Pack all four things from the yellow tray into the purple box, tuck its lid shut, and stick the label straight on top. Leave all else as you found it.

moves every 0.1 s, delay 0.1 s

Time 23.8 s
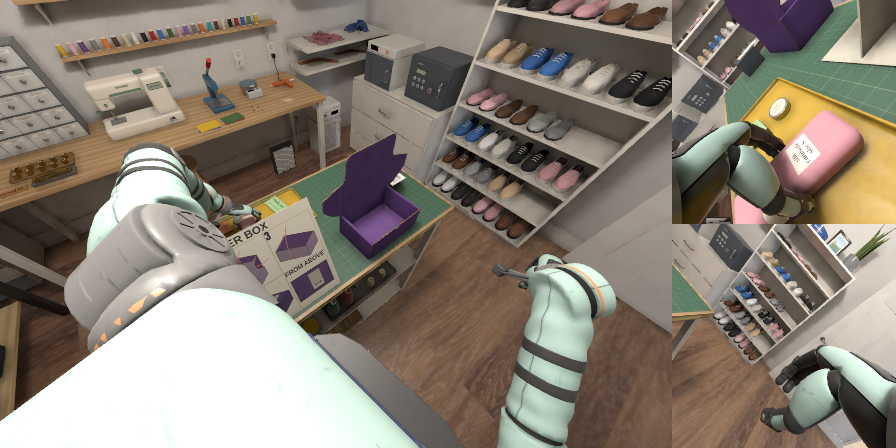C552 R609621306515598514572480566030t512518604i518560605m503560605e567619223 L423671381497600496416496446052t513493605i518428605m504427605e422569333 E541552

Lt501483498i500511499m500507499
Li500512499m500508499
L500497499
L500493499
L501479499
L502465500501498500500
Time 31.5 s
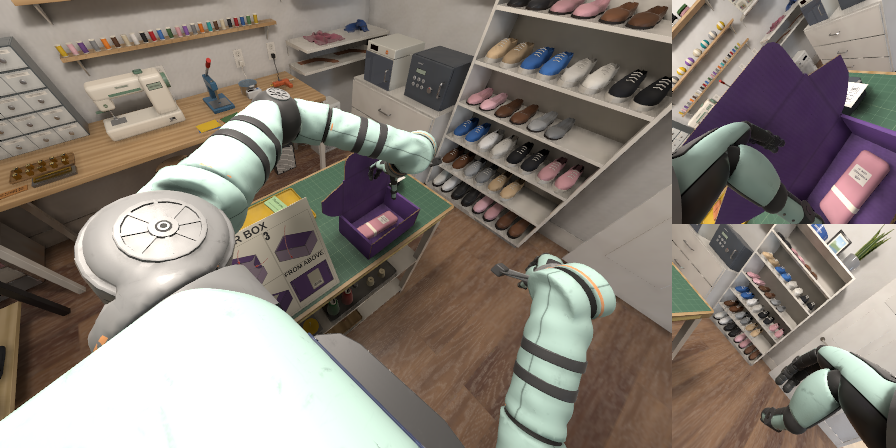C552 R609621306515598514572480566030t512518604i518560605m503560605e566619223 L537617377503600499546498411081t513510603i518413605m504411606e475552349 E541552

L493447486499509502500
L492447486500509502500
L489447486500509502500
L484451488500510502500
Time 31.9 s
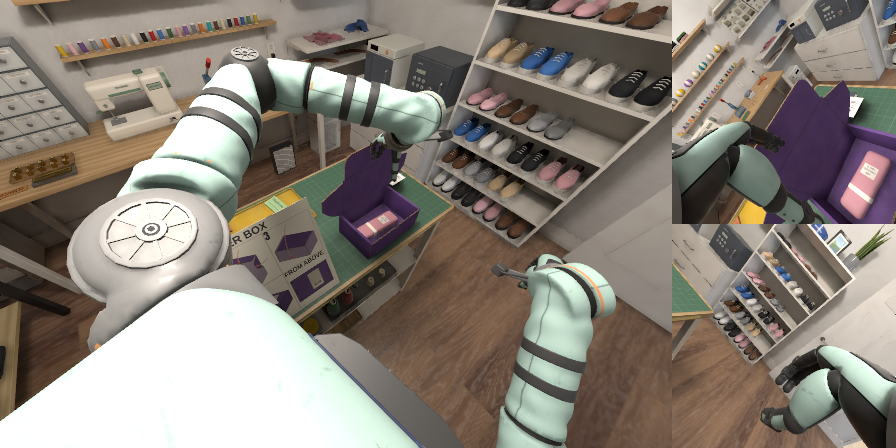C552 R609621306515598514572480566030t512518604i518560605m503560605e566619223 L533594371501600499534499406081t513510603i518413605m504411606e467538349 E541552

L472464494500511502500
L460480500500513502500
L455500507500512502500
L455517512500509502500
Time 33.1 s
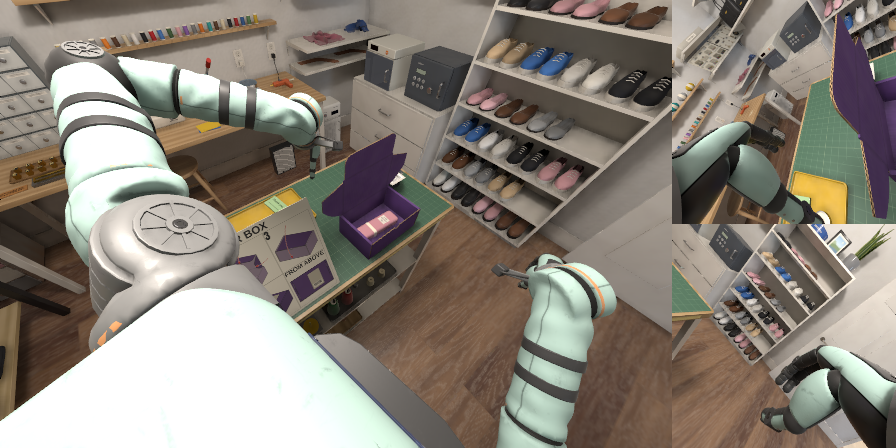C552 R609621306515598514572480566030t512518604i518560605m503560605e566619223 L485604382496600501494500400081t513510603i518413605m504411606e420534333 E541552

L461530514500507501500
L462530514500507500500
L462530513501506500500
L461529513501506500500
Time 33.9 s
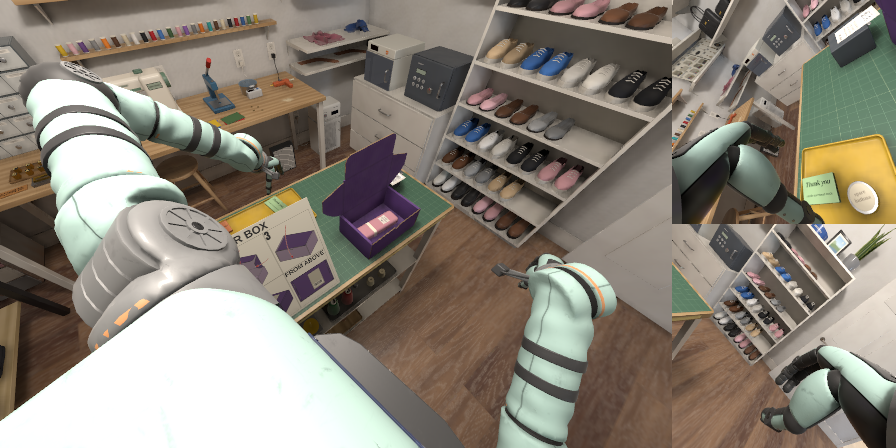C552 R609621306515598514572480566030t512518604i518560605m503560605e567619223 L451633396493600503474501404081t513510603i518413605m504411606e415538329 E541552

L476532516501513501500
L485530516501516501500
L499524514501517502500
L510518511502517502500
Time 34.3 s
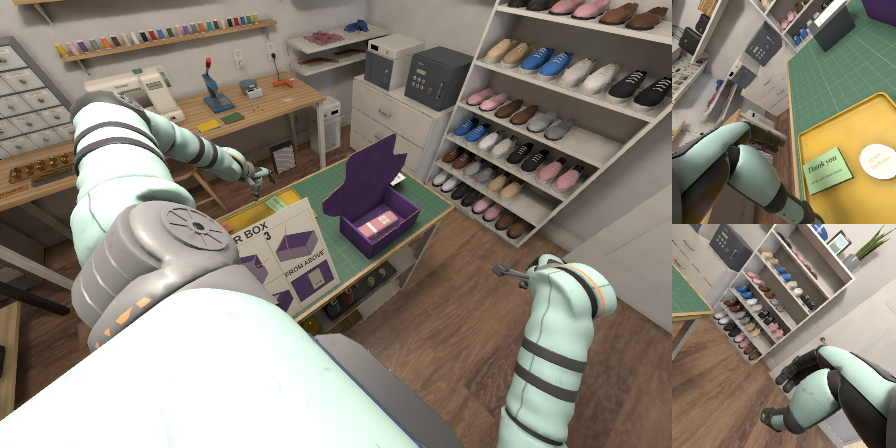C552 R609621306515598514572480566030t512518604i518560605m503560605e567619223 L439648403493600504455501411081t513510603i518413605m504411606e420549334 E541552

L515516509502517502500
L515513507501516502500
L510507503501510501500
L503501500
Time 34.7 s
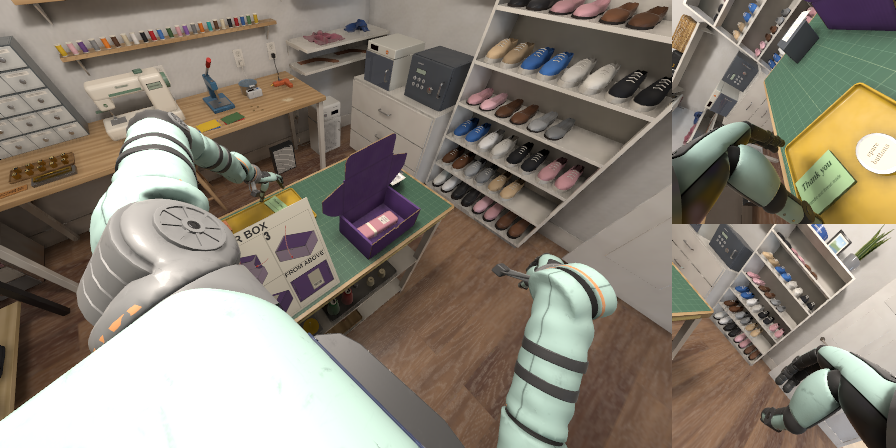C552 R609621306515598514572480566030t512518604i518560605m503560605e567619222 L444656408491599508433500426081t513510603i518413605m504411606e429558340 E541552

hold
hold
hold
hold
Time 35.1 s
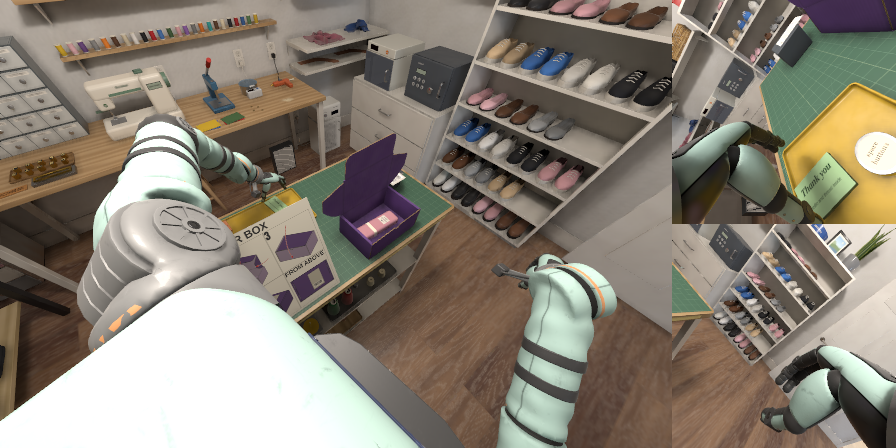C552 R609621306515598514572480566030t512518604i518560605m503560605e567619223 L445657408491599509431500428081t513510603i518413605m504411606e430560340 E541552

L502498499
L502498498
hold
hold
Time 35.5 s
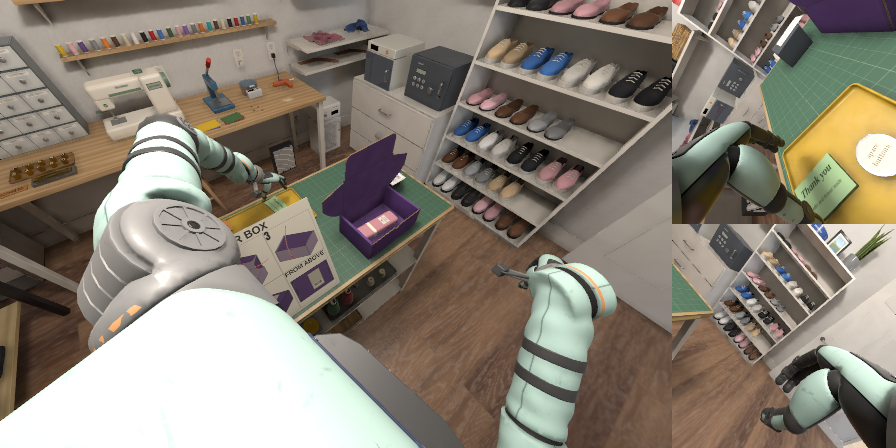C552 R609621306515598514572480566030t512518604i518560605m503560605e567619223 L445657408491599509431500428081t513510603i518413605m504411606e430559340 E541552

L500516498t500493501i500502500m500502499
L500534497t500491501i500504500m500508499
L500535497i500504500m500510500
L500527498t500495500i500501499m500506500
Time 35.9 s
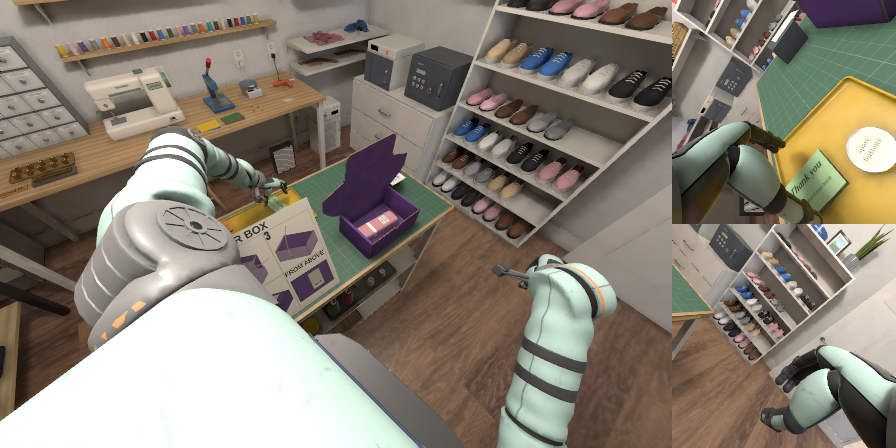C552 R609621306515598514572480566030t512518604i518560605m503560605e567619223 L445665408492599508431500428077t513505604i518417606m504413605e433567340 E541552

L500518498500500501500m500504500
L500511498i500497498
L501504498t500498500i500493498m500501500
Lt500493501i500497499m500503500
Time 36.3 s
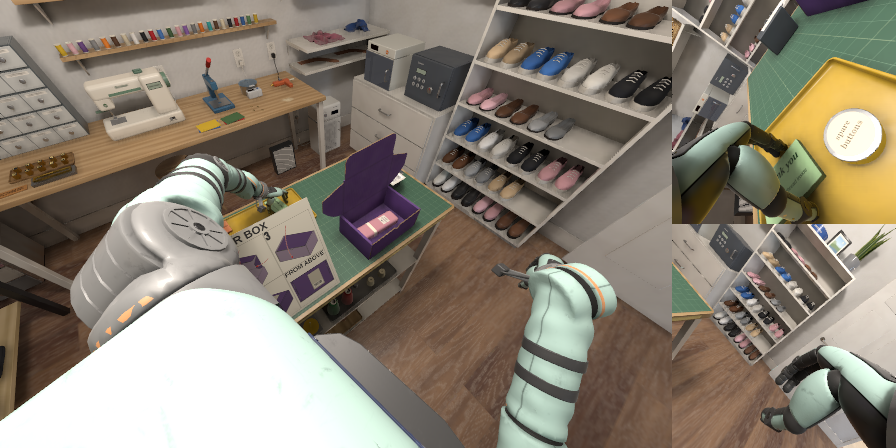C552 R609621306515598514572480566030t512518604i518560605m503560605e567619222 L445674408491599508431500428067t513500604i517421607m504421605e438579338 E541552

Lt500488501i500501500m500504500
L500501499t500501500i501499498m500500501
L500501499500500500500t500504500i501500498
Li501502497m500497500
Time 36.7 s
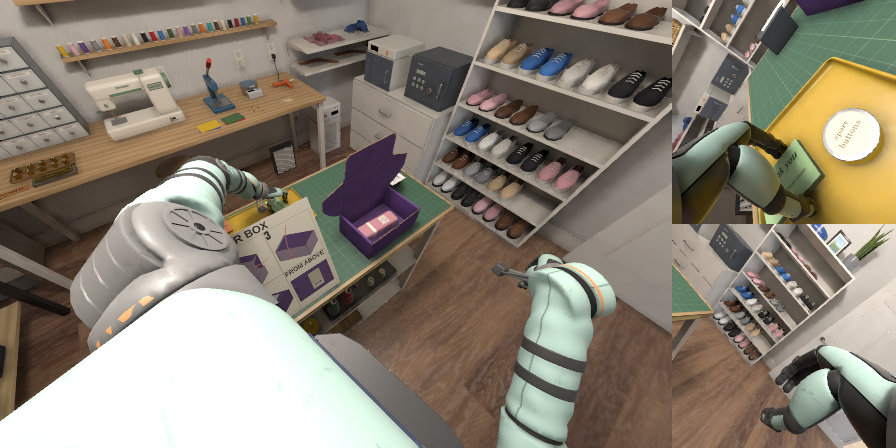C552 R609621306515598514572480566030t512518604i518560605m503560605e567619223 L445674408491599508431500428062t513496605i517420607m504423605e438579339 E541552

Lt500498500i501498499m500503500
L500498498i500503500m500505500
L500496498i500508501
L500496498t500496500i500507501m500505500
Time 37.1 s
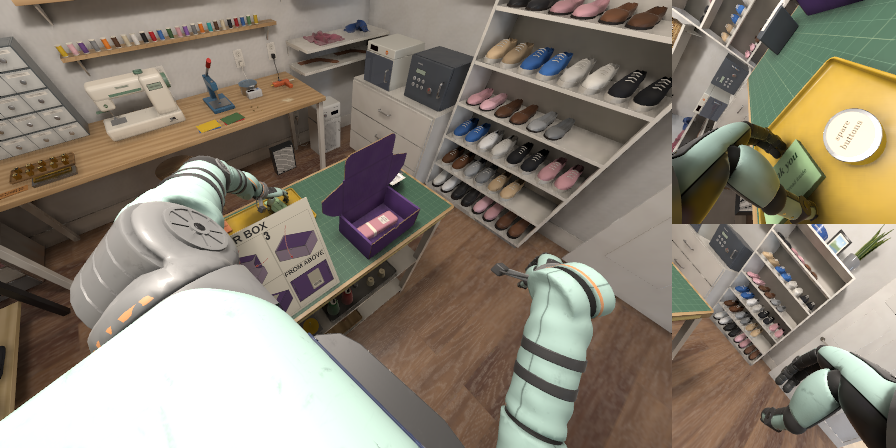C552 R609621306515598514572480566030t512518604i518560605m503560605e566619223 L445674408491599508431500428064t513498605i518420605m504423605e438579338 E541552

Lt500496500i500506500m500505500
Li500505500m500505500
Lt500496500m500505500
Lt500501500i500505500m500500499
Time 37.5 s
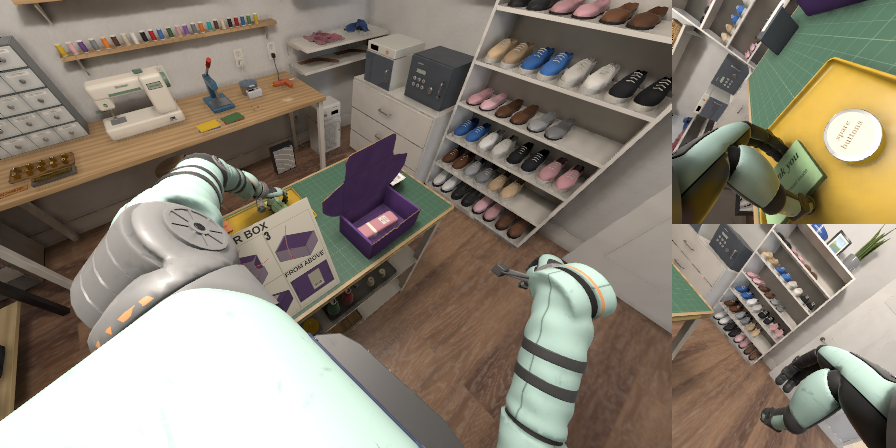C552 R609621306515598514572480566030t512518604i518560605m503560605e567619223 L445674408491599508431500428053t513495605i518428605m504429606e437578338 E541552

Lt500497500i500502500m500501499
Lt500490500i500505500m500503499
Lt501483499i500508500m500506500
Lt501482498i500509499m500506499
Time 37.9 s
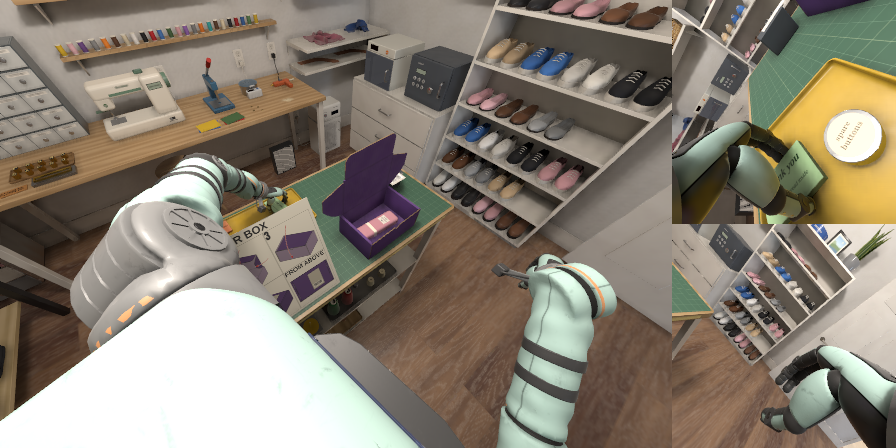C552 R609621306515598514572480566030t512518604i518560605m503560605e567619223 L445673408491599508431500428052t513495605i518430605m504430605e437578338 E541552

Li500511499m500507499
L500497498
hold
L500493499
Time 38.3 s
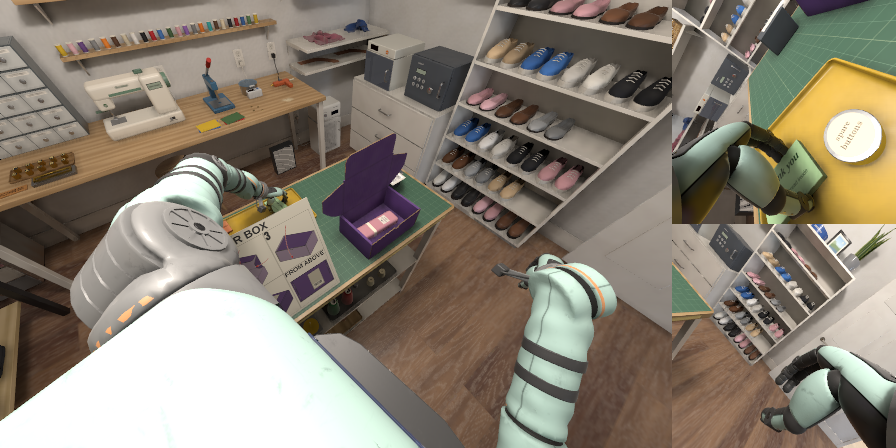C552 R609621306515598514572480566030t512518604i518560605m503560605e567619223 L445673408491599508431500428050t513493604i518431605m504430605e437578338 E541552

L500479499
L501465498500498500500
L501458494500491500500
L502456490500485500500
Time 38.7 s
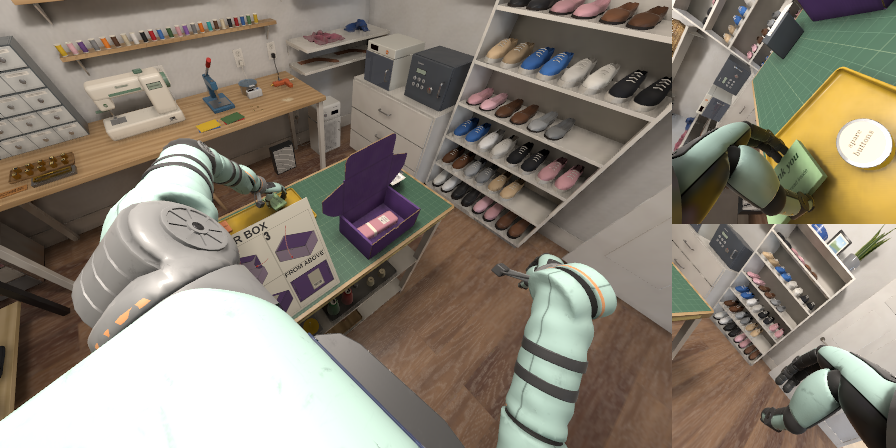C552 R609621306515598514572480566030t512518604i518560605m503560605e567619222 L445666408491599508432500427050t513493604i518431605m504430605e432568339 E541552

L503460487500483499500
L506465486500482499500
L514464482499483500500
L523461478499484500500
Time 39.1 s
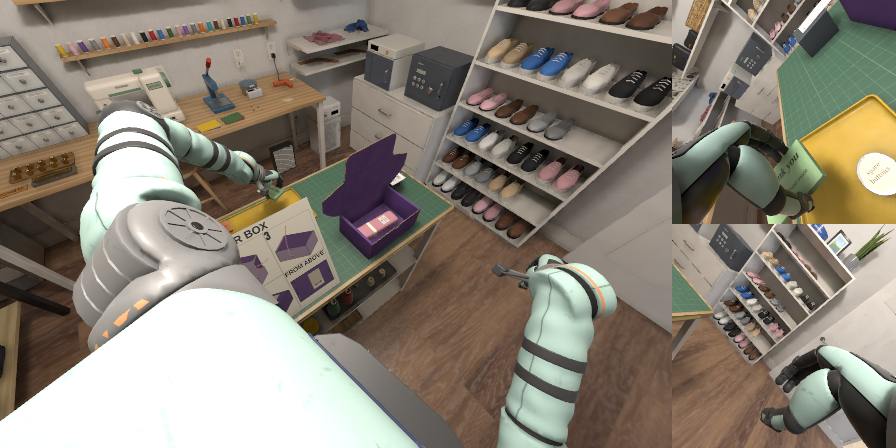C552 R609621306515598514572480566030t512518604i518560605m503560605e567619223 L446649404489599507452501412050t513493604i518431605m504430605e421551336 E541552

L530461476500487500500
L534462476500490500500e499476496
L536464475499491500500e501482498
L536465475499492500500e500488498
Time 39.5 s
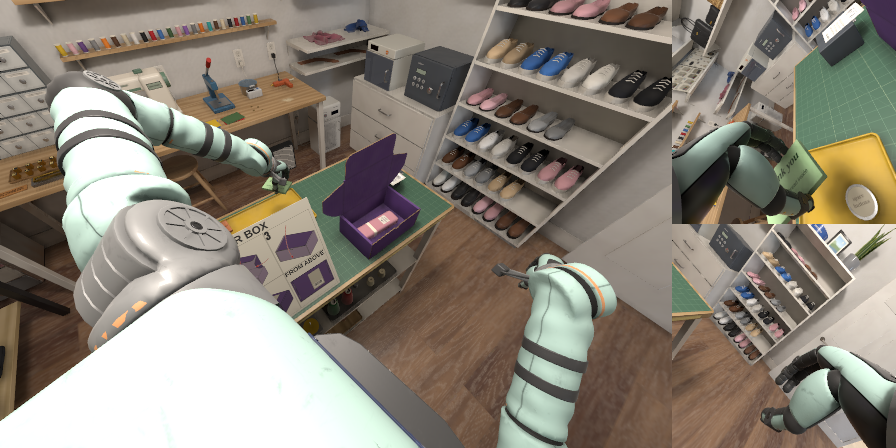C552 R609621306515598514572480566030t512518604i518560605m503560605e567619223 L459633394488599504471501404050t513493604i518431605m504430605e417540332 E541552

L536466475499494500500e502491500
L537466476500494500500e507493504
L538466476500493500500e509498507
L538465476499493500500e512499509
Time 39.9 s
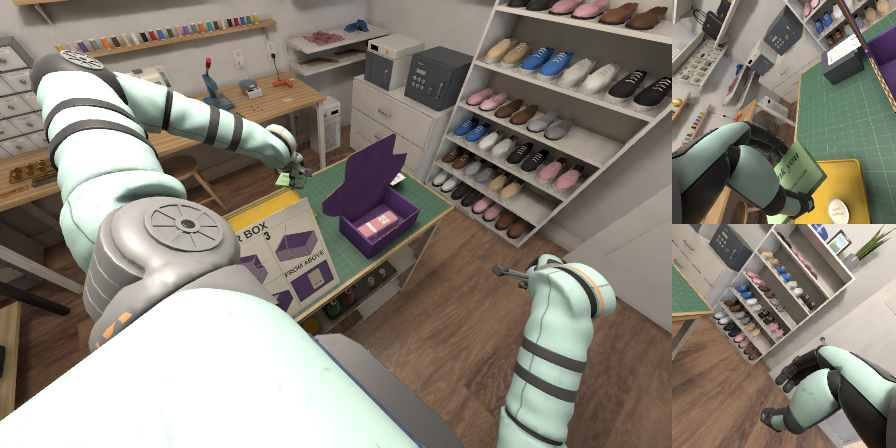C552 R609621306515598514572480566030t512518604i518560605m503560605e567619223 L474618384488599503482501402050t513493604i518431605m504430605e418535332 E541552

L538466475499494500500
L538466475499494500500
L538465476499494500500
L538466476500493500500
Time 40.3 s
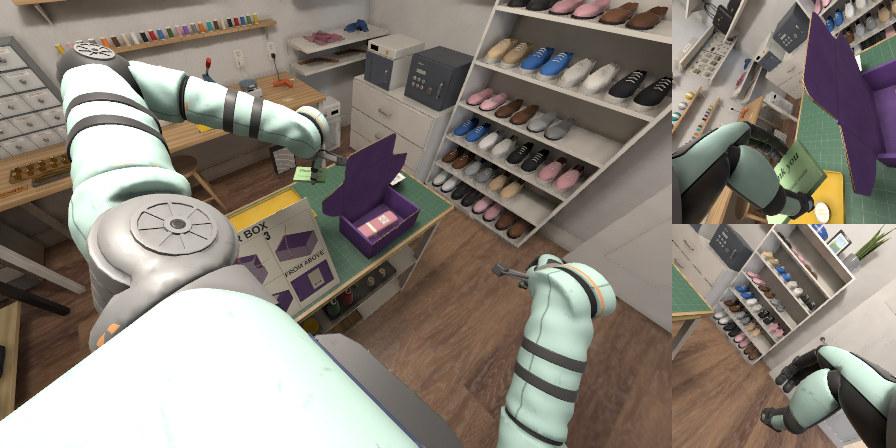C552 R609621306515598514572480566030t512518604i518560605m503560605e567619223 L491603374488599501492500400050t513493604i518431605m504430605e424535336 E541552

L539467475500493500500
L541470476499493501500
L545482481499491501500
L547497487500489500500
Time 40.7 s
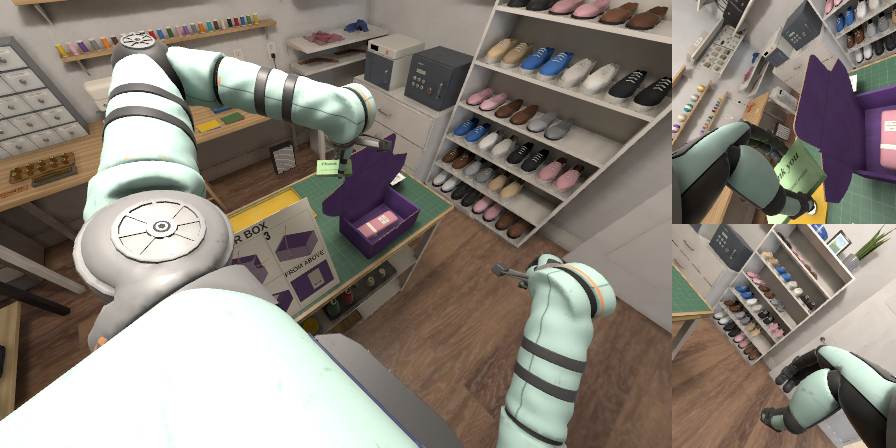C552 R609621306515598514572480566030t512518604i518560605m503560605e567619223 L507590364488599500503500400050t513493604i518431605m504430605e440534344 E541552

L540517498500489500500
L529535509500490500500
L519545514500492500500
L514547516500493499500
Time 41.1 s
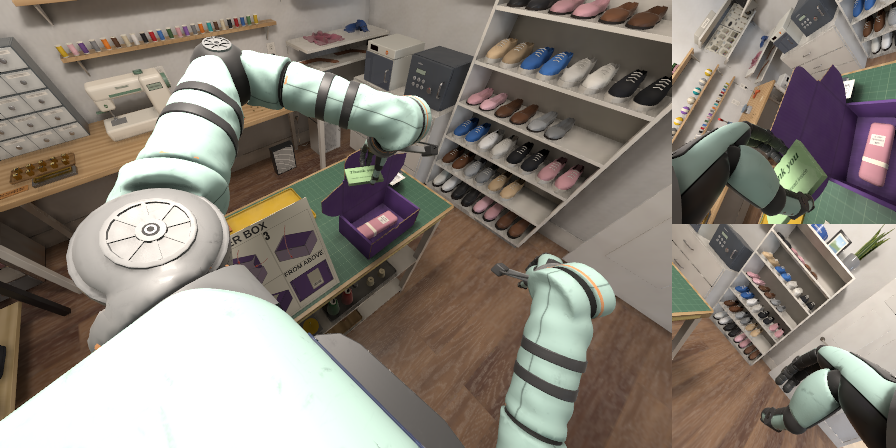C552 R608621306515598514572480566030t512518604i518560605m503560605e566619223 L524597364487599497519500402050t513493604i518431605m504430605e461538349 E541552

L512548518501494499500
L512549518501494499500
L512549518501494499500
L512549517501494499500
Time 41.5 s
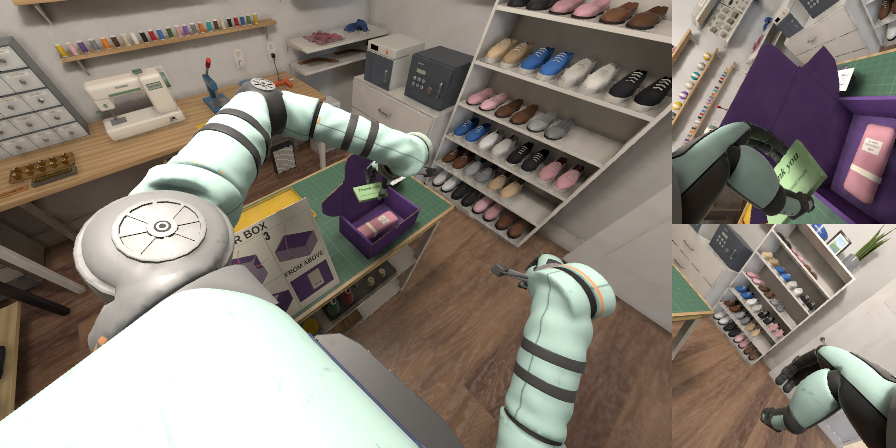C552 R609621306515598514572480566030t512518604i518560605m503560605e566619223 L531618372487599496530500404050t513493604i518431605m504430605e472552349 E541552

L510548514501495499500
L507548511501496499500
L503546506
L501544502
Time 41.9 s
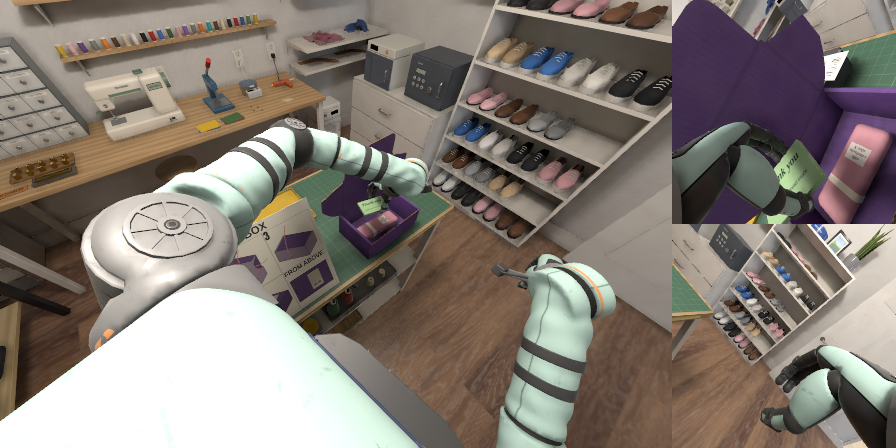C552 R608621306515598514572480566030t512518604i518560605m503560605e566619223 L535640378488599495538500407050t513493604i518431605m504430605e482567345 E541552

L499544500
L498542499
L499531500
L499518500
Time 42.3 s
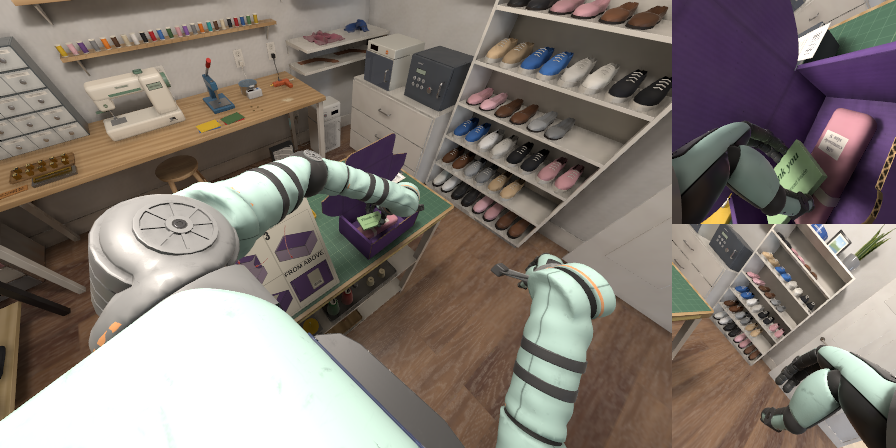C552 R608621306515598514572480566030t512518604i518560605m503560605e566619223 L536660379488599495538500408050t513493604i518431605m504430605e488579339 E541552

L499508499
hold
hold
hold
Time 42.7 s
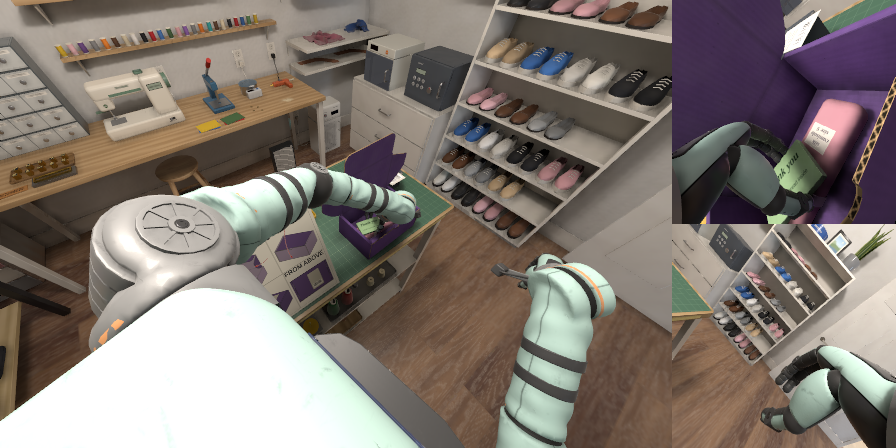C552 R608621306515598514572480566030t512518604i518560605m503560605e566619223 L536665379488599495538500407050t513493604i518431605m504430605e490582337 E541552

hold
hold
L499499499
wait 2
L499498499
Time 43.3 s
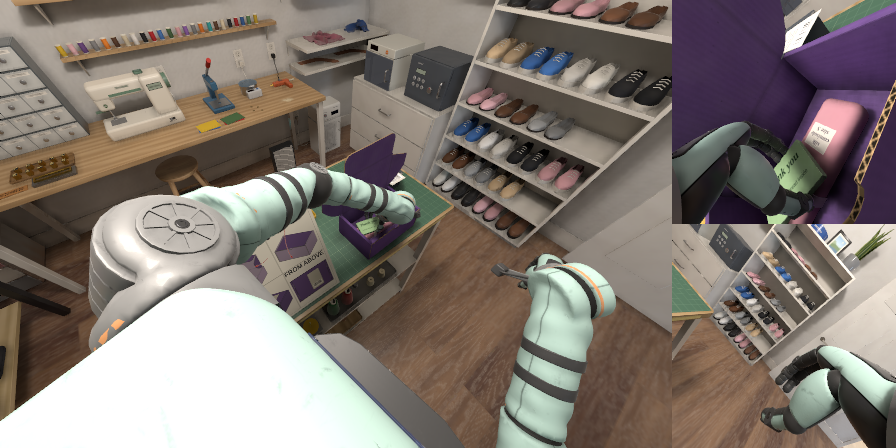C552 R608621306515598514572480566030t512518604i518560605m503560605e566619223 L535665380489599496538500407050t513493604i518431605m504430605e489582337 E541552

hold
Lt500487499i499508499m500505499
L499497498t500496500i500503500m500502500
L499497498500499500500t500501500i500499500m500499500
L500497498t500501500i500498500m500498500
L500493498t500501500i500498500m500498500
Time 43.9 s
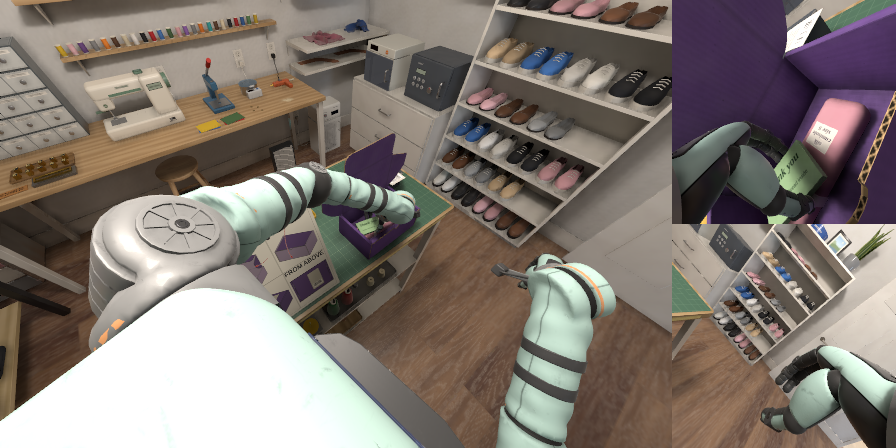C552 R608621306515598514572480566030t512518604i518560605m503560605e566619223 L535665379489599495538500408053t513495604i518430605m504429605e489582337 E541552

L500476498t500502500i500498500m500497500e492484509
L499459499t500505500i500494500m500494500e488474516
L499449498500501500500t500510500i500489500m500489500e485470517
L499445497500502500500t500508500m500491500e484470515
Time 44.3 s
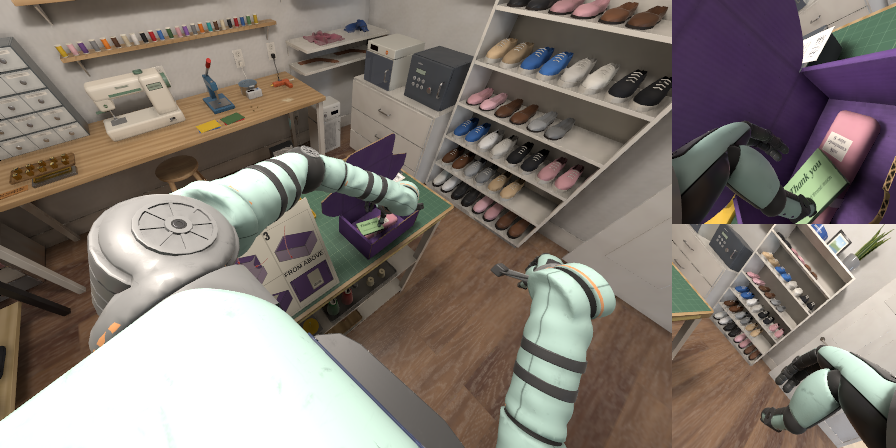C552 R608621306515598514572480566030t512518604i518560605m503560605e566619223 L535653379489599496538500408060t513498604i518425606m504425605e486576341 E541552

L498443495500503500500e484468513
L497444491499505501500t500501500e485467511
L497444489499507501500
L497445487499508501500
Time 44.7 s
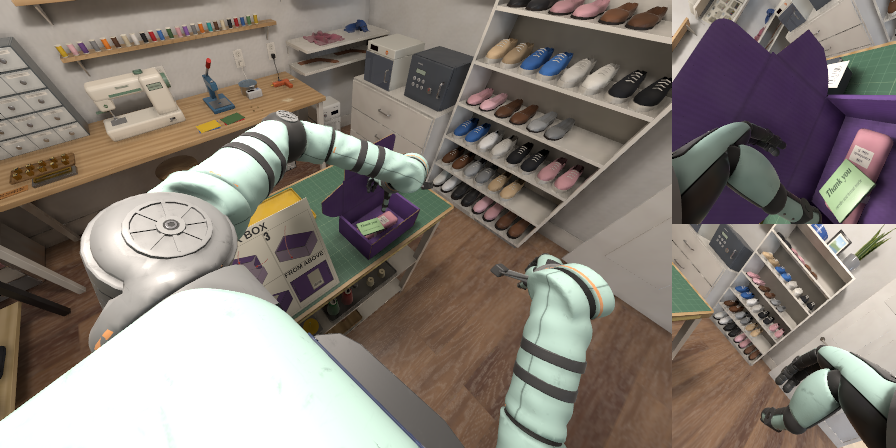C552 R609621306515598514572480566030t512518604i518560605m503560605e566619222 L534630377489599497532500405075t513505604i518417605m504418605e478562347 E541552

L496445486500508501500
L496445486500508501500
L495445487499509501500
L494445487499509500500
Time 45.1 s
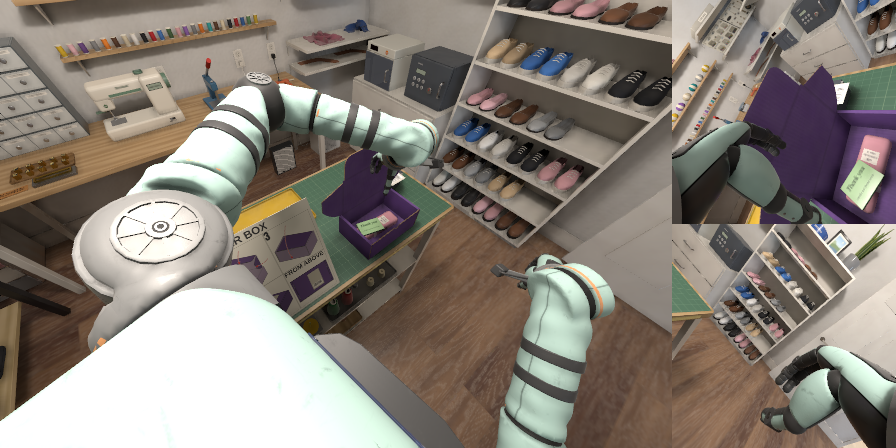C552 R609621306515598514572480566030t512518604i518560605m503560605e566619222 L533606371489599499519501402074t513504605i518417605m504417605e470548350 E541552

L488447488499510500500
L480451491500511501500
L466465496500512501500
L455481501499512501500
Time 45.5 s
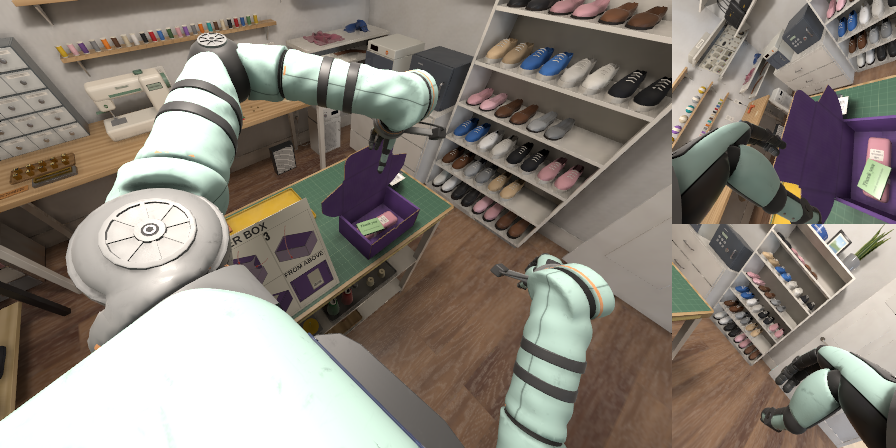C552 R608621306515598514572480566030t512518604i518560605m503560605e566619223 L526585368489599501503501400074t513504605i518417605m504417605e459535349 E541552

L449498506499511501500
L448510509500509501500
L450516510500508500500
L452519510500507500500
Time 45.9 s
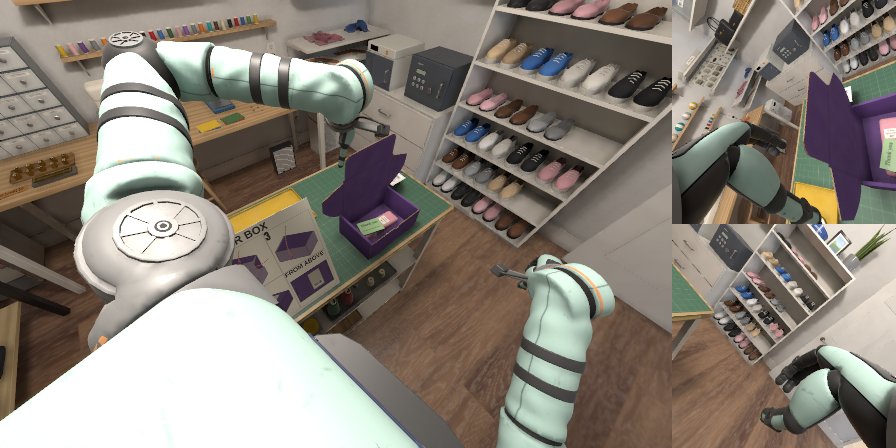C552 R609621306515598514572480566030t512518604i518560605m503560605e567619223 L504586371488599502487501401074t513504605i518417605m504417605e435533342 E541552

L453519510500507500500
L453519510500507500500
L452519510500507500500
L452519511500507500500
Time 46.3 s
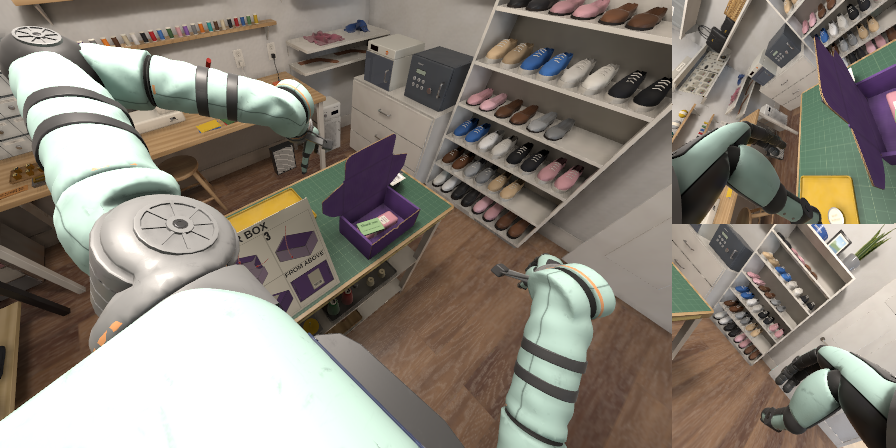C552 R609621306515598514572480566030t512518604i518560605m503560605e567619223 L483596376489599503476500403074t513504605i518417605m504417605e417529329 E541552

L452519511500507500500
L452520511500507500500
L452520510500507500500
L453520509500507500500
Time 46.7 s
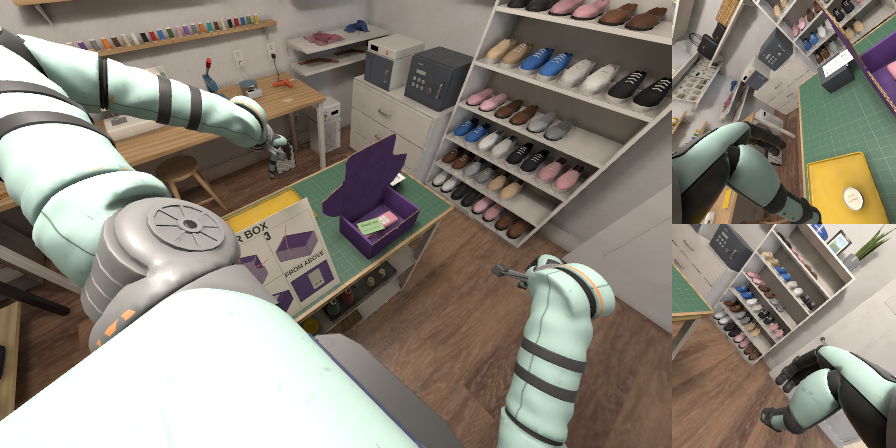C552 R609621306515598514572480566030t512518604i518560605m503560605e567619223 L461605382489599504466500406074t513504605i518417605m504417605e410523319 E541552

L454522507500508500500
L454525505500508500500
L455527502500509499500
L456529499500509499500
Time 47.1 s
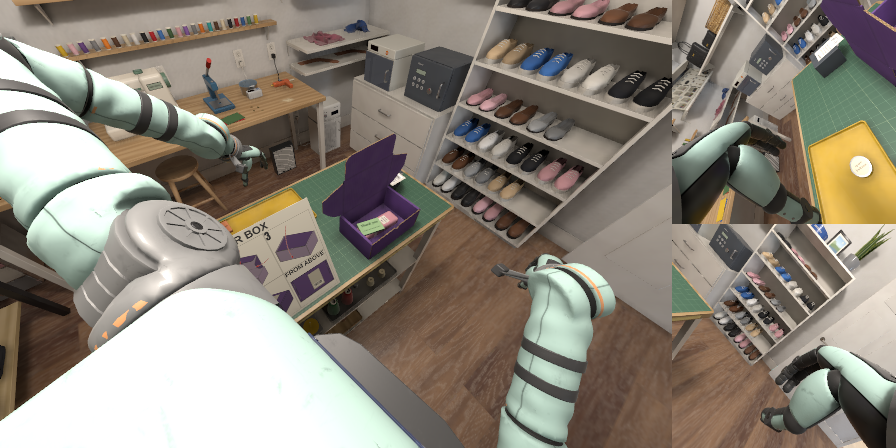C552 R609621306515598514572480566030t512518604i518560605m503560605e567619223 L440617385489599505454500411074t513504605i518417605m504417605e408522316 E541552

L458531497500509500500
L461534494500510500500
L463535491500510500500
L464536489501509500500
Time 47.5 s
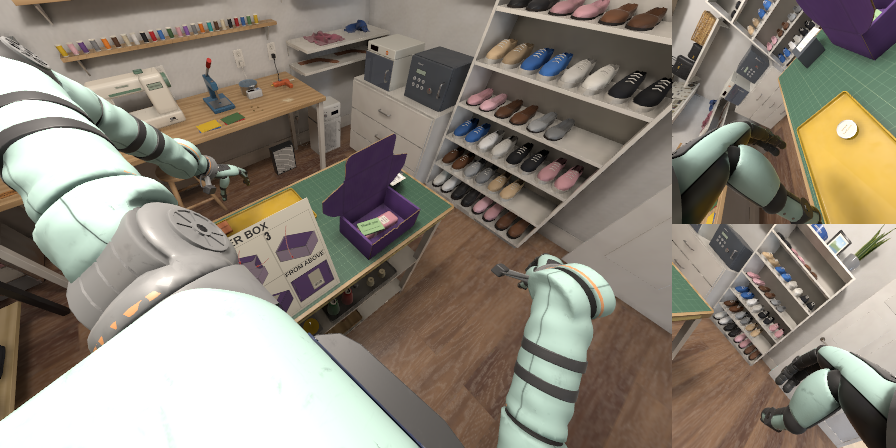C552 R609621306515598514572480566030t512518604i518560605m503560605e567619223 L422632384491599506441500419074t513504605i518417605m504417605e409528320 E541552

L464537488501510500500
L464537488500510500500e499540508
L465537488500510500500
L467535488501509500500
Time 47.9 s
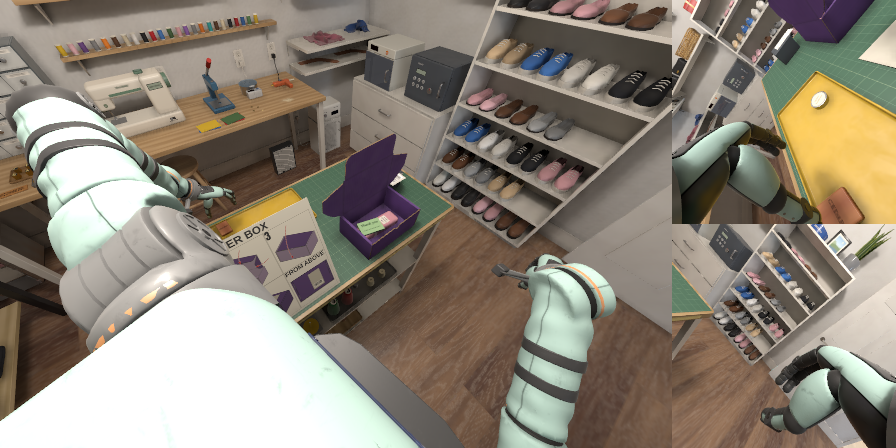C552 R609621306515598514572480566030t512518604i518560605m503560605e567619223 L406649379492599508429500430074t513504605i518417605m504417605e409542325 E541552

L480520492501505501500
L495505497
L501498499
L502497499500500500500
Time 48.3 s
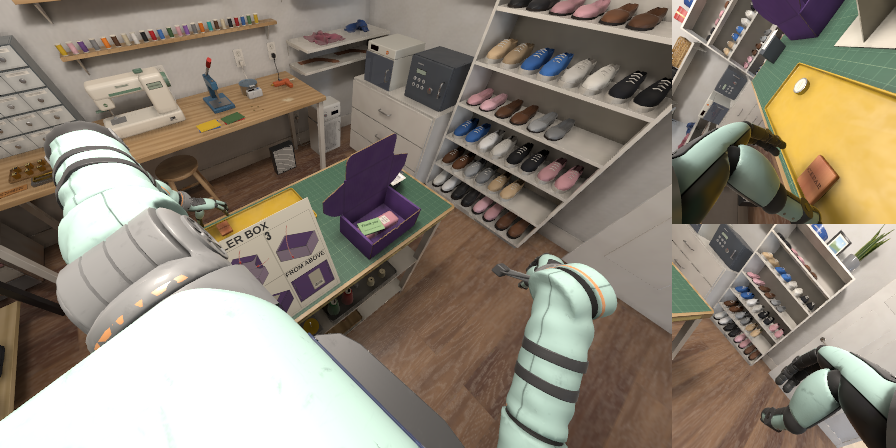C552 R609621306515598514572480566030t512518604i518560605m503560605e567619223 L399657376493599509424500435074t513504605i518417605m504417605e409555325 E541552

hold
hold
hold
hold
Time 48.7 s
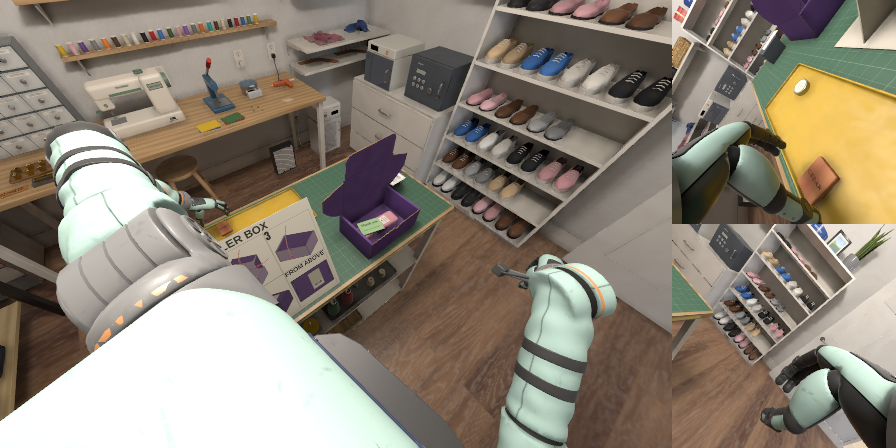C552 R609621306515598514572480566030t512518604i518560605m503560605e567619223 L399657377493599509424500435074t513504605i518417605m504417605e409555325 E541552

L501498499
L502498499
hold
hold
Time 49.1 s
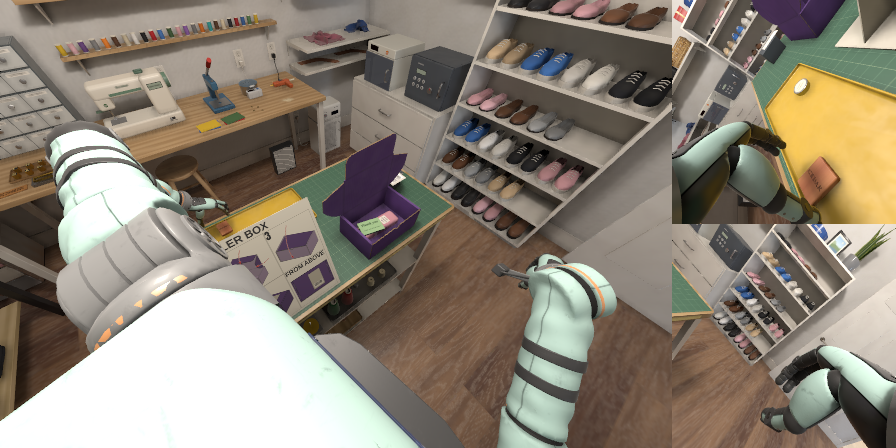C552 R609621306515598514572480566030t512518604i518560605m503560605e567619223 L399657377493599509424500435074t513504605i518417605m504417605e409555325 E541552

hold
L501514504500501500500t500495500i500504500m500505500
L502530509500503500500
L502532507i500504500m500505500
L501526503501501501500t500496500i500504500m500505500
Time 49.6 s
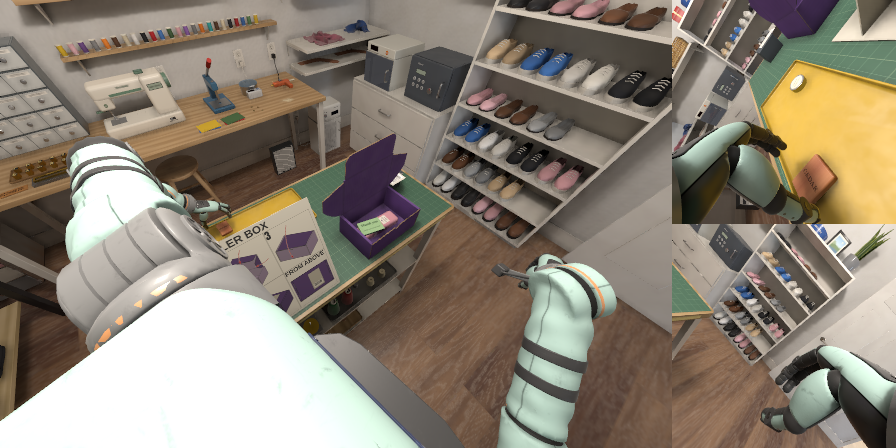C552 R609621306515598514572480566030t512518604i518560605m503560605e567619223 L399663379493599508423500436068t513501605i518420606m504421605e411564326 E541552

L500519500t500495500i500504500m500505500
L500513498i500504500m500505500
L500505498t500496500i500504500m500505500
Lt500496500i500504500m500505500
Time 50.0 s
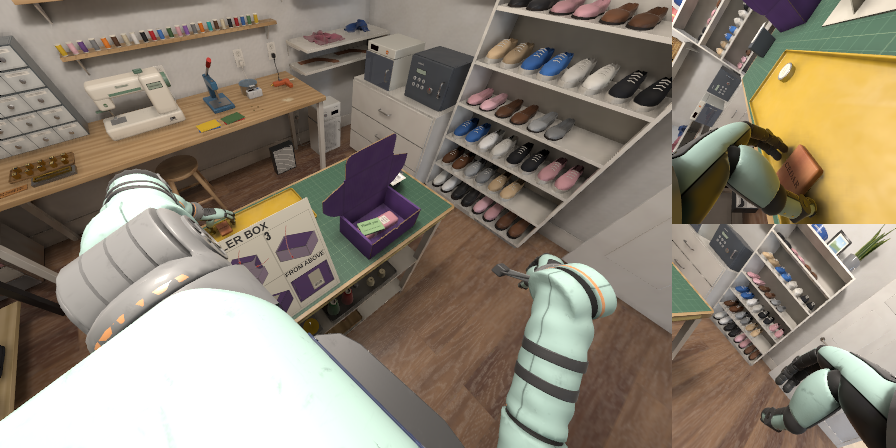C552 R609621306515598514572480566030t512518604i518560605m503560605e567619222 L400673380493599509422500437058t513496605i518425606m504426605e415577324 E541552

Lt500496500i500504500m500505500
Lt500496500i500504500m500505500
Lt500496500i500504500m500505500
Lt500496500i500505500m500505500
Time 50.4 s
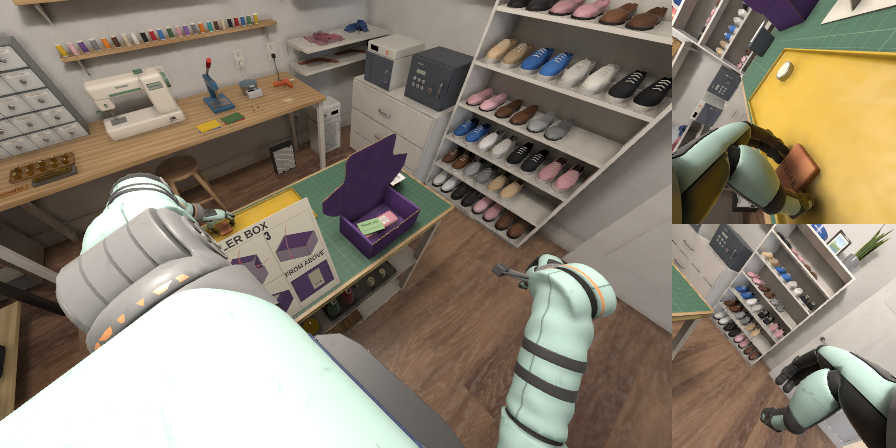C552 R609621306515598514572480566030t512518604i518560605m503560605e567619223 L400673380493599509422500437049t513492605i518429606m504432605e415578324 E541552

Lt500496500i500505500m500505500
L501498498t500496500i500505500m500505500
Lt500501500i500505500m500501500
Li500506500
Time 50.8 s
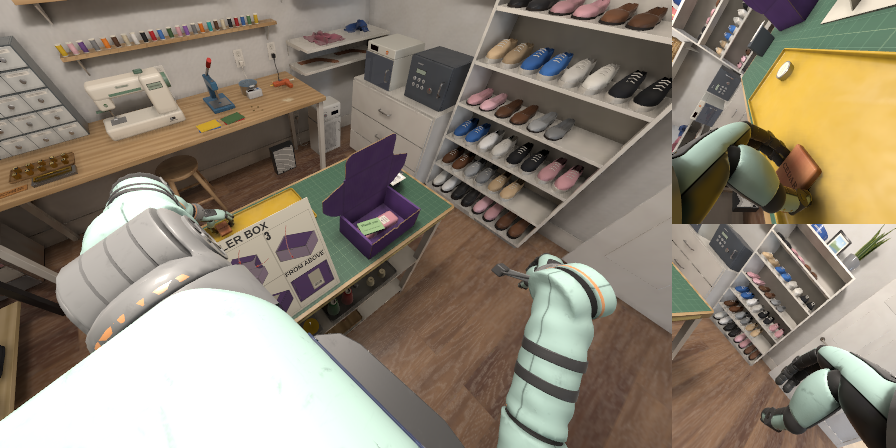C552 R609621306515598514572480566030t512518604i518560605m503560605e567619223 L400674380493599509422500437040t513489605i517435606m504437606e415578324 E541552

Li500503500
Lt500492499i500503499m500503499
Lt501485498i500506498m500505498
L501498499t501480497i500509498m500506498
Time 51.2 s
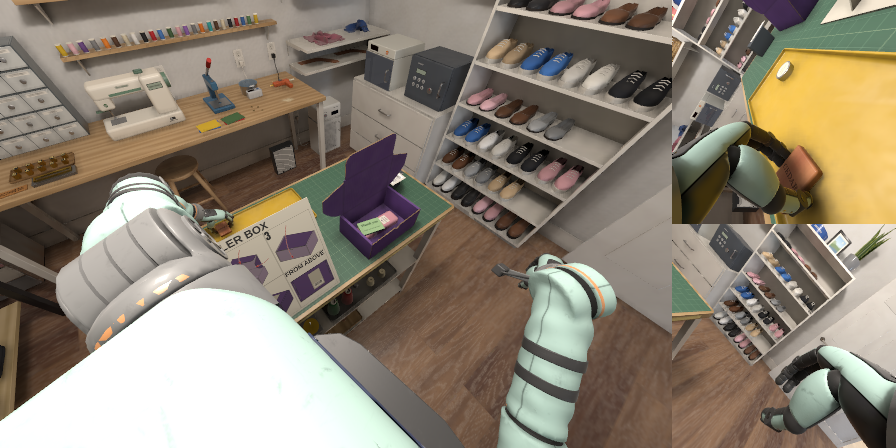C552 R609621306515598514572480566030t512518604i518560605m503560605e567619223 L400674380493599509422500437039t513489604i518438605m504438605e415578324 E541552

Lt501482497
Li500510498m500507499
Li500511498
hold
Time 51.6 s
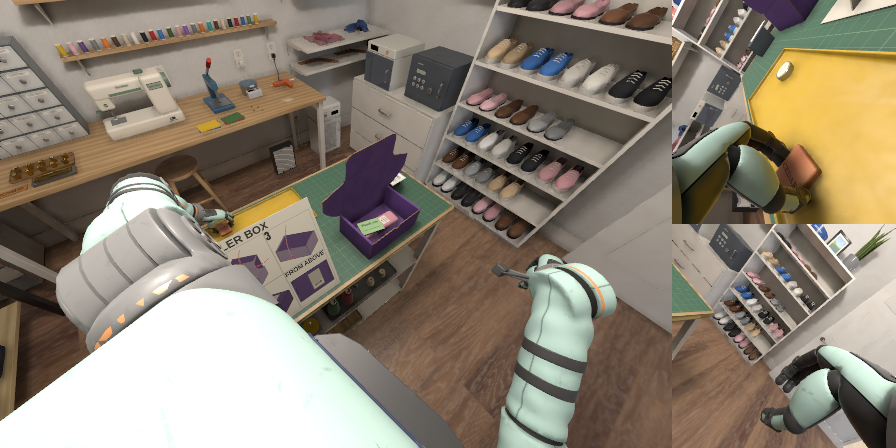C552 R609621306515598514572480566030t512518604i518560605m503560605e567619223 L400674380493599509422500437037t513488604i518438605m504438605e415578324 E541552

hold
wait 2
L501494499
L501479499500499500500
L504464501500498500500
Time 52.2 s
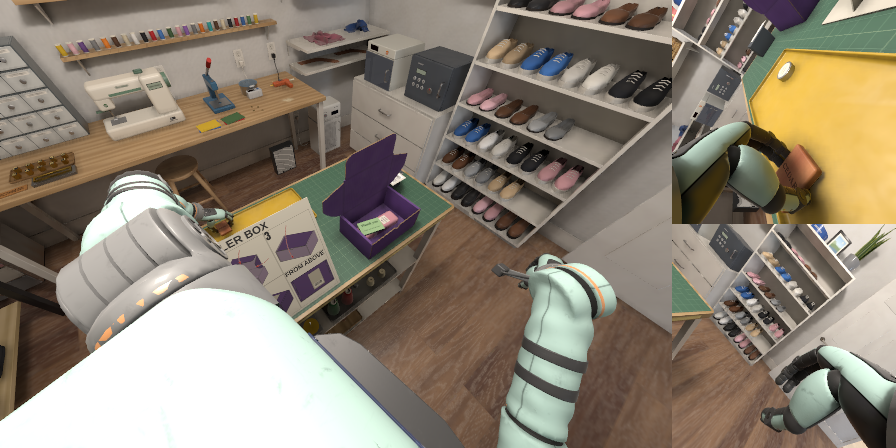C552 R609621306515598514572480566030t512518604i518560605m503560605e567619223 L400672380493599509422500437037t513488604i518438605m504438605e415577324 E541552

L513458511500495500500
L523458521499492499500
L530461525499489499500
L535465524500488500500
